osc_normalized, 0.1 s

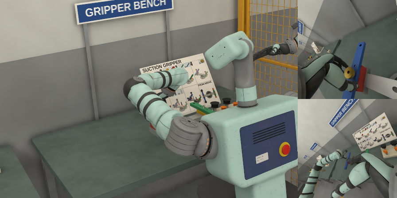R 288 -289 412, -19 97 -12, 93 14 -34, 81, tips 13 -10 103, 18 89 104, 3 89 105. L 565 52 154, 0 0 -100, -59 -81 0, 30, tips 13 -10 104, 12 -69 105, 6 -36 62. Base. Camera -855 833 845, 83 -43 -36, -49 -87 -7

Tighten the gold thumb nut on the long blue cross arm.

[0.002, 0.002, 0.000, 0.000, 0.000, 0.000, -1.00, 0.000, 0.000, 0.000, 0.000, 0.000, 0.000, 0.000, 0.000, 0.000, -0.002, -0.058, -0.002, 0.000, 0.000, 0.000, 0.26, 0.000, 0.000, 0.000, 0.000, 0.000, 0.000, 0.000, 0.000, 0.000, 0.000, 0.000, 0.000]
